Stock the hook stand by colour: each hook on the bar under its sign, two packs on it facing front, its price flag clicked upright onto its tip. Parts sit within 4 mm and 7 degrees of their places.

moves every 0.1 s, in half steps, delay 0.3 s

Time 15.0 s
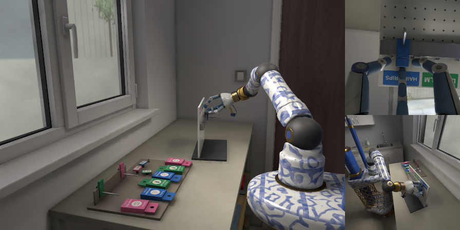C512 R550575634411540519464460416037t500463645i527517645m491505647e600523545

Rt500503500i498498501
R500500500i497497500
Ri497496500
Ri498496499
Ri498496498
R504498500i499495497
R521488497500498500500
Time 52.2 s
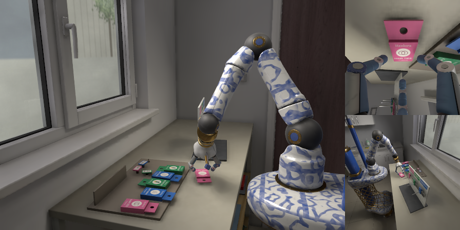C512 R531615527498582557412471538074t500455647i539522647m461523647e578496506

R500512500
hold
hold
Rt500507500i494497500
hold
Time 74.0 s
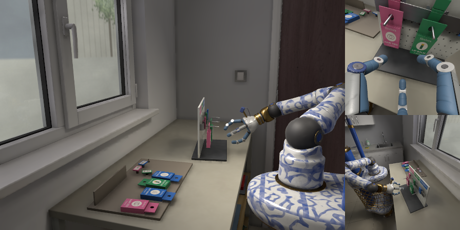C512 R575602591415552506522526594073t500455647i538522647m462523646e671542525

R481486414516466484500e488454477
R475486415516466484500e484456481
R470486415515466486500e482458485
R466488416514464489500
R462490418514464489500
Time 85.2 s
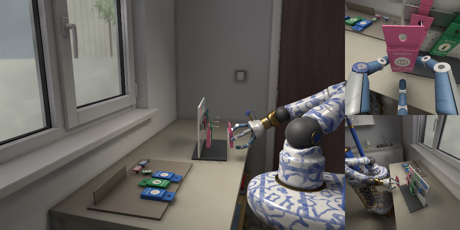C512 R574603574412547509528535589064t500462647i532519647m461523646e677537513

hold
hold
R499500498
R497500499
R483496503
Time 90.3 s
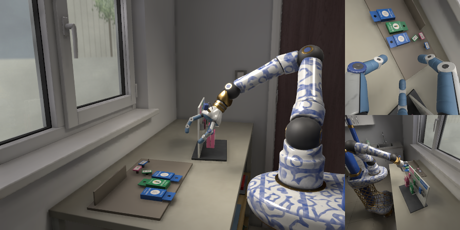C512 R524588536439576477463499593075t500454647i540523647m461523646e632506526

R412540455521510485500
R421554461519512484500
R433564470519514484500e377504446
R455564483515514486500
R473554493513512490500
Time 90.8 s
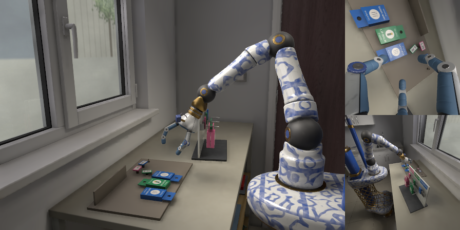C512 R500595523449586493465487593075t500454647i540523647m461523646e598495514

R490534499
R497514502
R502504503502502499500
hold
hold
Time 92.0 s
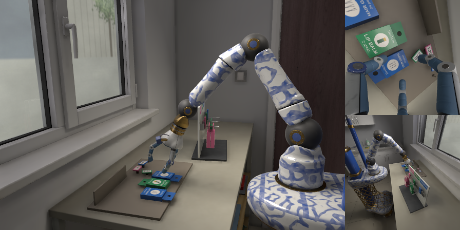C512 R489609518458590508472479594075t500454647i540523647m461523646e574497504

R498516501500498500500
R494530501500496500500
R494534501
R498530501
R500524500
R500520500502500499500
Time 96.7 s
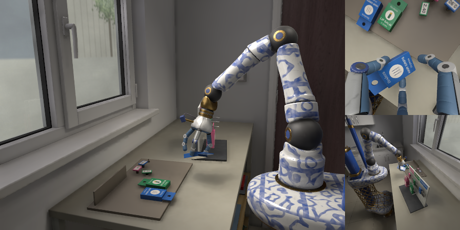C512 R524599525467593481525528593066t500460647i540523647m467519647e601491507

R565494547480534493500
R565496550481534495500e530506512
R563496551482536497500
R564498553482536497500
R562498554483536499500
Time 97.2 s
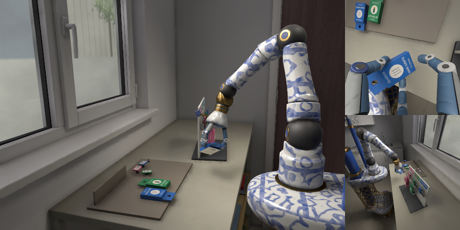C512 R541596537465590475553541574066t500460647i540523647m467519647e608490506

R561500555483536499500
R559500556484536500500
R558502558484536500500
R558502558485536502500
R556502559486538504500e536518525
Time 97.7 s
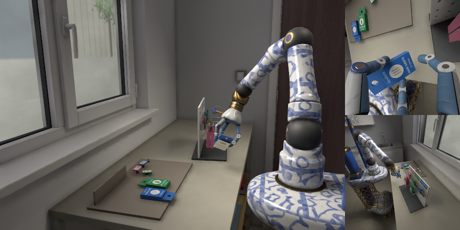C512 R558596550457586473573551545066t500460647i540523647m467519647e615492510

R556502562487538505500
R554504563485536506500
R550506564485536506500
R548506565486536508500
R546508566487536510500
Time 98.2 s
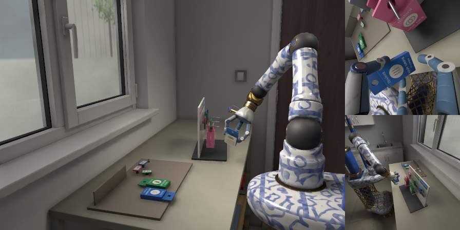C512 R572596566446581478581558512066t500460647i540523647m467519647e624496516

R545508568486536511500
R541508569486536511500e537540531
R537510569485536514500
R533510571485536514500
R528512574486534515500
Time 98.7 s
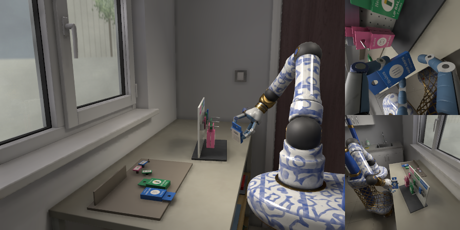C512 R584598584433573487574563478066t500460647i540523647m467519647e632504525

R519512575486534515500
R514514573484534516500
R502514573484534516500
R493516574483532519500
R482516571483532519500
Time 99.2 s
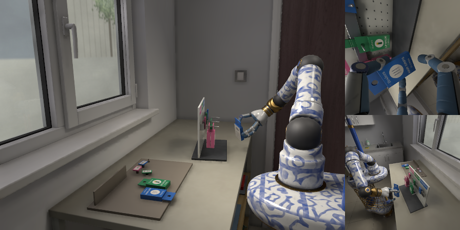C512 R592601603422563499554567449066t500460647i540523647m467519647e639516534

R470516567483532519500
R456514559481530518500
R451512550481528518500e493536520
R453510538484524516500
R463506527489520513500
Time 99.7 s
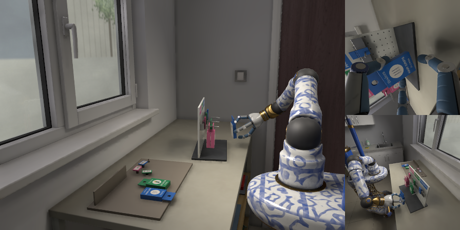C512 R588605621415550513526563427066t500460647i540523647m467519647e640530543

R478504513
hold
hold
hold
R480498502500500504500
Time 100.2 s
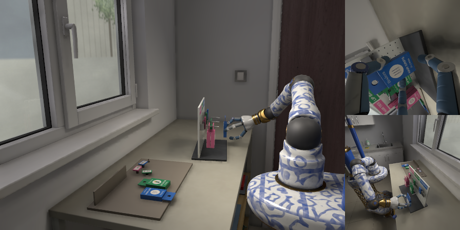C512 R579607629412543522507556418066t500460647i540523647m467519647e638537547

R465496504502498508500
R461498505
R465498504
R465498504501500502500
R460498507
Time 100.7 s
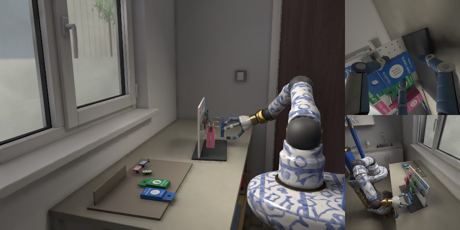C512 R574606630411540521506557418066t500460647i540523647m467519647e637538547

R457498507
R459498506
R467500503
R477502504
hold
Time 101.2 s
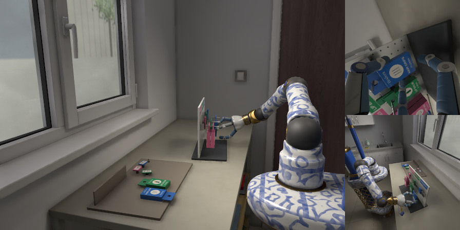C512 R564606631410539521506558419066t500460647i540523647m467519647e633539549

R496502500
hold
hold
R500496500499502494500
R503492501497504488500
R503492501498504480500
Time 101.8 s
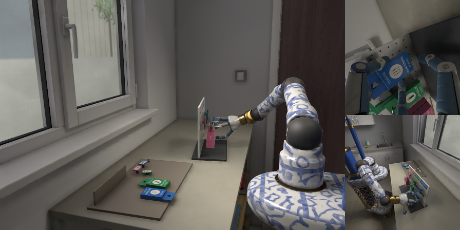C512 R560606632410539522505558419067t500460647i540523647m466518647e630540550

R503494498497502476500
R499496498496500477500
R500500500496500481500
hold
R500500500500500496500
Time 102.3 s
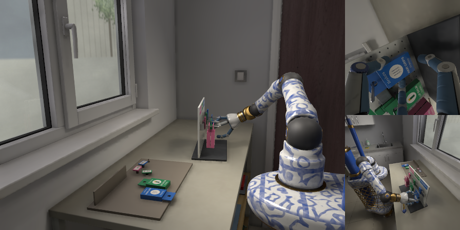C512 R561605632416549523510556418067t500460647i540523647m466518647e626533549

hold
hold
R500502500500498504500
R500502500501498509500
R498502501502498511500
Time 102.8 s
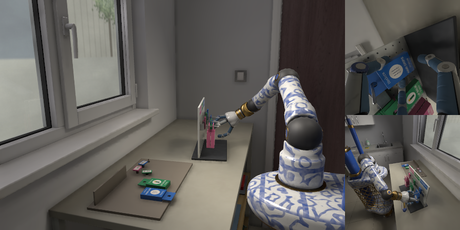C512 R561605632421557522515553417067t500460647i540523647m466518647e623530548

R498502501503498510500
hold
hold
hold
R500498500498500501500
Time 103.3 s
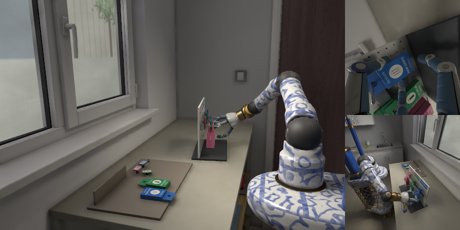C512 R561605632417551521513555418067t500460647i540523647m466518647e625533549

R500496500499498503500
R499498498500498507500
R497502499503500512500
R498504501
R500504500500500504500
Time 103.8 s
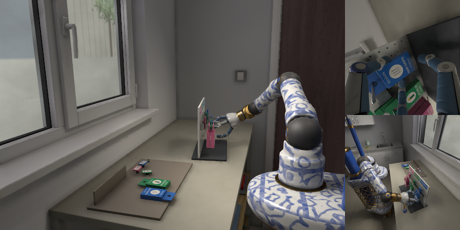C512 R561605632416550520513556418067t500460647i540523647m466518647e625534549

hold
hold
hold
Rt500487500m490505500
Rt500485499m490506500
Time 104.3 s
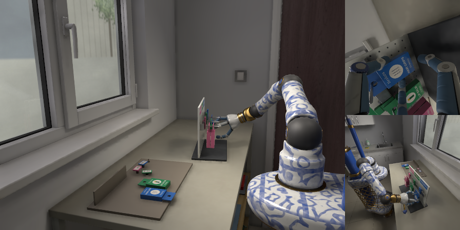C512 R560606632413545521510557418067t500460647i540523647m466518647e628536550

Rt500484499m489506500
Rt500495500m495504500
Rt500504500m500501500
Rt500508501m503500500
hold
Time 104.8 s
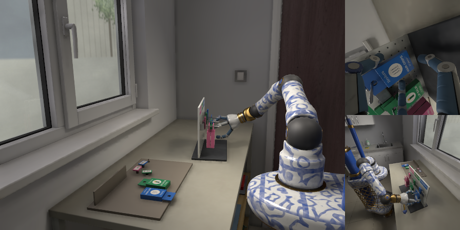C512 R560606632413545521510557418084t500445646i540523647m457523647e628536550

Rt500504500
hold
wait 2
R523500496t500502500i498499500m502499500
R548498487502496499500t500508499i490494498m511494498
R571494471505488492500t500502500i497498500m503498500
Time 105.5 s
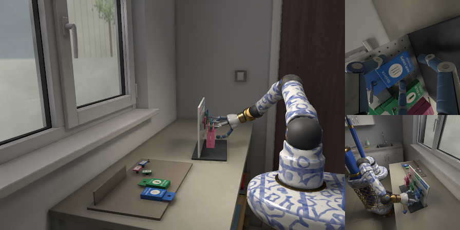C512 R560606632413545521510557418078t500453647i540523647m459524647e628536550

R583490455506480487500t500499500i501501500m499500500e537474476
R584484438507476484500i505503501m496502501
R578484423507472484500
R562482412509470483500
R548482404508470481500
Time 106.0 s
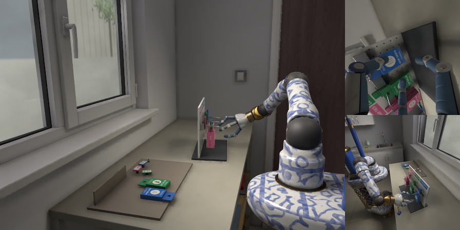C512 R573605627414548516518558421068t500457646i536520646m463521647e634533547

R534482396508470481500
R518482389508470481500
R501482388508470481500
R487482389508470481500e478436443
R477484391506468483500
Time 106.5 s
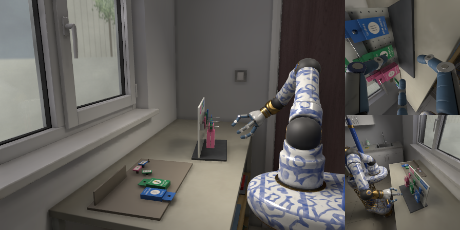C512 R589601603420560501544559433074t500455646i539522647m461522647e638518535

R469486390506468483500
R459488392508470481500
R452490396508470481500
R447490399506470483500
R443490401507470484500
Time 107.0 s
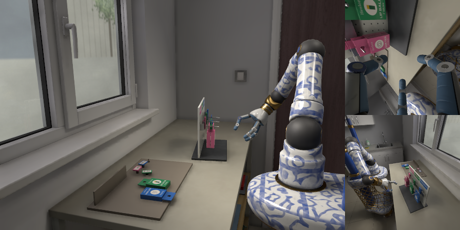C512 R586597575432572487568555451074t500455646i539522647m461522647e631501520

R437492402509470483500
R434494405508472481500
R431496408506472483500
R429496412507472484500
R424496415509472483500
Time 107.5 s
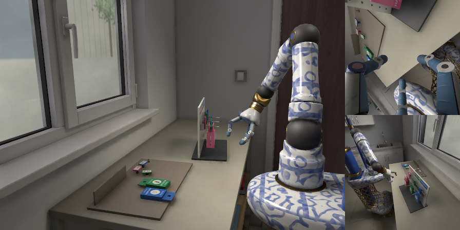C512 R572595549449583478585546475074t500455646i539522647m461522647e617489503

R420498417509472483500
R418502421507472484500
R415502425507472484500e482502509
R411504429507472484500
R409506433508472486500
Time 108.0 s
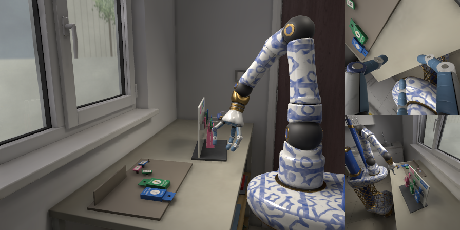C512 R553595526469592474595532500074t500455646i539522647m461522647e606485489

R404510436508472486500
R401512440507474484500
R399516448507474484500
R396520455508474486500
R392524464510472485500
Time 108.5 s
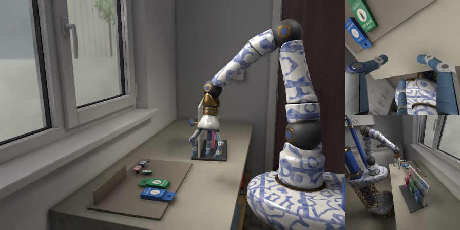C512 R531596508490597476595516527074t500455646i539522647m461522647e597487497

R392528476510472485500e379576528
R394536491508474486500e381588520
R401540506508474486500e387592507
R419536513507478489500
R442528516507484491500
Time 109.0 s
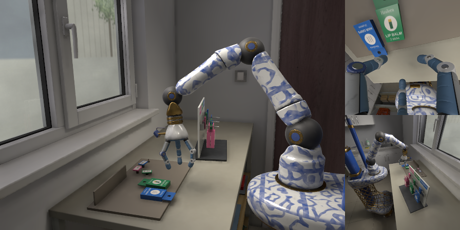C512 R504602498511598483587499550074t500455646i539522647m461522647e569502509

R469514511
R490504506502496499500
hold
hold
R503516498499498503500
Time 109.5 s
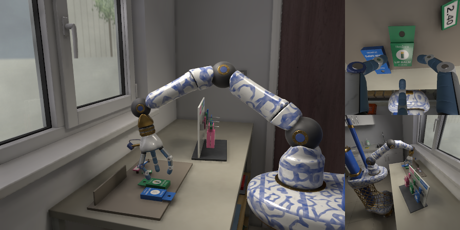C512 R486610500523597491577488563074t500455646i539522647m461522647e548521508

R505532497
R506534499500498500500
R502528499
R500522500
R500520500
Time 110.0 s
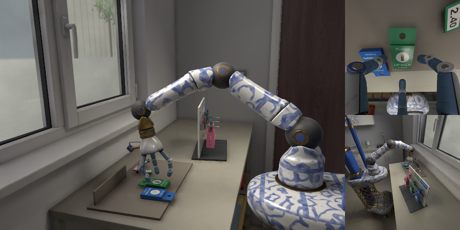C512 R487613500522597491576488564074t500455646i539522647m461522647e548522509

hold
hold
hold
R500500500t500508500i494496500
hold
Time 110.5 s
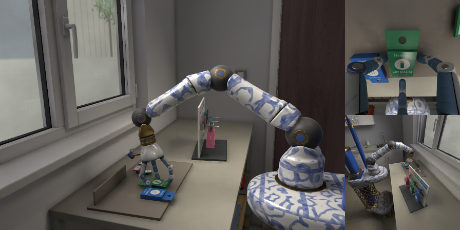C512 R487619500523597492575488565074t500455646i539522647m461522647e546524509

Rt500506500
Rt500503500i496498500
Rt500504500i494496499
Rt500506500i492495499
Rt500507499i491493498
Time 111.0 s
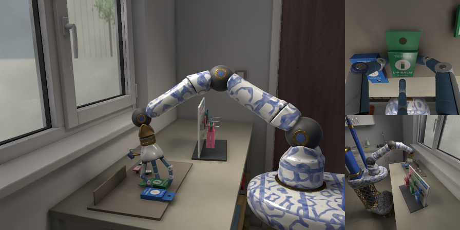C512 R487619500523597492575488564067t500461647i535520647m461522647e546524509

Rt500507499i492492498
Rt500507498i493490497
Ri494488497
hold
hold
R508478498
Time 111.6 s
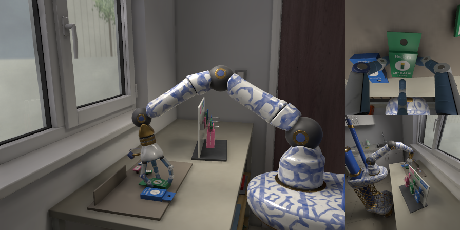C512 R487619500523597492575488564064t500462647i532521647m461522647e546524509

R520454495501498502500e530464503
R549440489500498504500
R575438490500498507500
R594444502500496507500
R602452518500496507500
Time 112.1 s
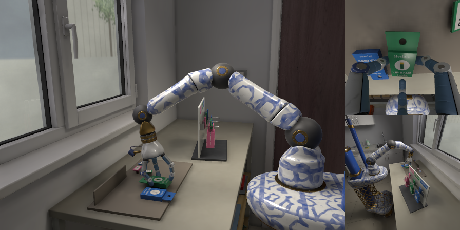C512 R488615499522597492575488565065t500461647i533519647m461522647e549520509

R603462532501498509500e605428489
R603470541501498509500e605438481
R604476550502498511500e603446469
R601480556502498511500
R598484563503498512500
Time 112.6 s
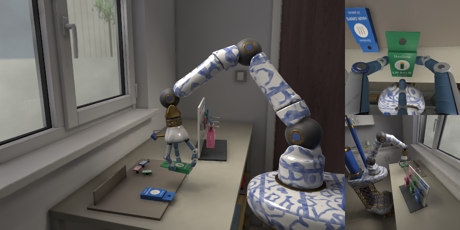C512 R511602501514599493574494567065t500461647i533519647m461522647e573499507

R596488566502496515500
R594492567504496519500
R591494571505498520500
R589496575506498522500
R587498576505496525500
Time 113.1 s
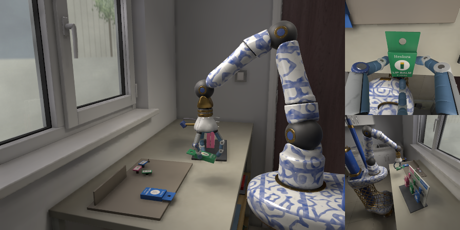C512 R537597516502600495573502568065t500461647i533519647m461522647e597487494

R584500578506496526500
R581502582507498528500
R579504586510498532500
R576506588511496533500
R569508589512496535500
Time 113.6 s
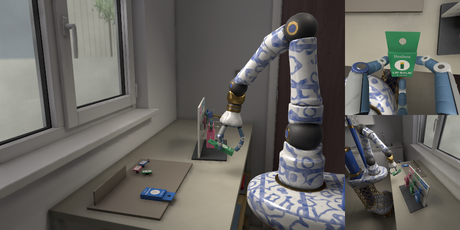C512 R559596535480598500570515570065t500461647i533519647m461522647e604484481

R563510590510496536500e564522583
R556510590511496538500e578532588
R549512590512498539500e586540586
R538514587513498537500e585552584
R529516588513498537500
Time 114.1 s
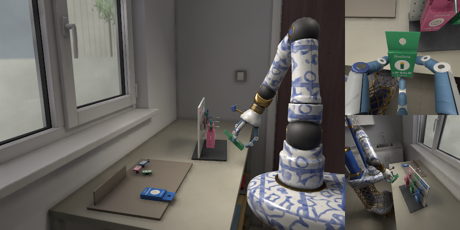C512 R577598558451587506561530573065t500461647i533519647m461522647e615487496

R515516587511498538500
R502518585512498539500
R485518581512498539500
R473518576511500538500
R457518568511500538500
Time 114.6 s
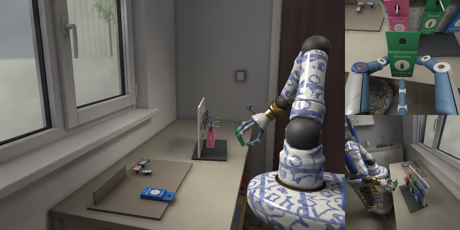C512 R586601581424564512547541578065t500461647i533519647m461522647e636501518

R446518558513498537500
R448514542510498532500
R456508528506500522500
R472502512504500511500
hold
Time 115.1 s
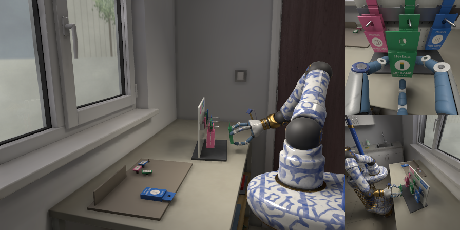C512 R579605600407534515531546583065t500461647i533519647m461522647e649525535

R497500499501500502500
hold
hold
R484492505500502500500
R470484509500504500500
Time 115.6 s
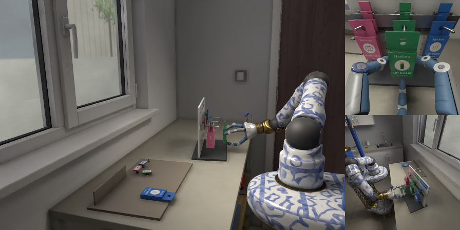C512 R573606604404523516525546585065t500461647i533519647m461522647e650533539

R463486508
R467494508500502500500
R466500506
R466500506
R470502504
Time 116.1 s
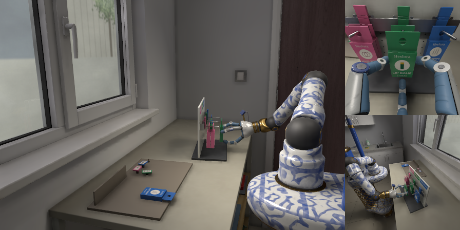C512 R568604606404523518527546584065t500461647i533519647m461522647e648532540

R479502503
R489502502
hold
R500500500
hold
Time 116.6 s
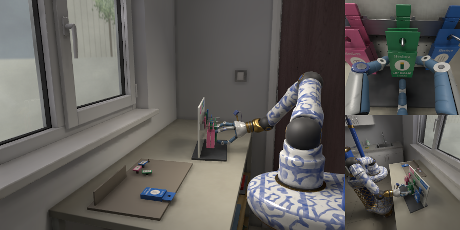C512 R560604607404523518527546584065t500461647i533519647m461522647e644534542

Rt500489500i509505500
Rt500485499i510506500
Rt500484499i510507500
Rt500493500i507505500
Rt500503500i501501500
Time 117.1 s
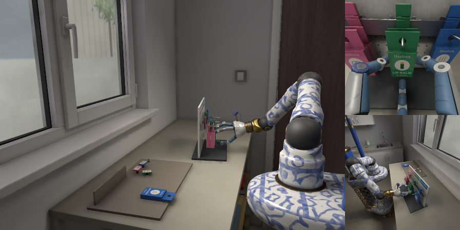C512 R560604607404523518527546584066t500460647i534519647m461522647e644534543

Rt500507500i498499500
Rt500506500
hold
Ri499499500
hold
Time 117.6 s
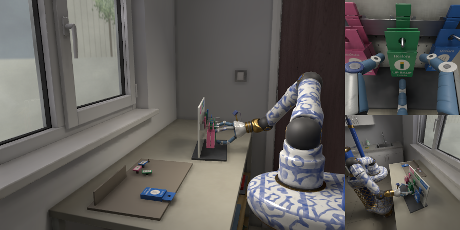C512 R560604607404523518527546584080t500450646i543525647m461522647e644534543

hold
R525500495t500502500i497498500m502499500
R548498487503498498500t500508499i490494498m509495498
R565492475511490491500t500503500i497498499m503499499
R564488462517480485500t500500501i501501500m498502500
R559484451521474480500t500497501e511460468
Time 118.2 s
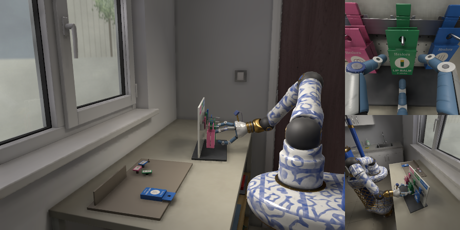C512 R563604607404523518527546584074t500454647i540523647m462522647e645533542

R552482443523472479500t500498500
R540482434522472478500
R527482428520470479500m499500500
R515482424521468480500
R504484421521468480500
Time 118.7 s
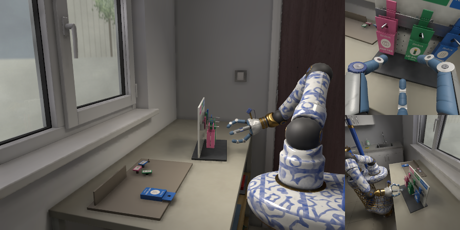C512 R578601595407535506516528595073t500455647i538522646m462523647e649525534

R494484420521468480500
R485484420519468482500
R478486420518466483500
R473486420519466484500
R469488421519464484500
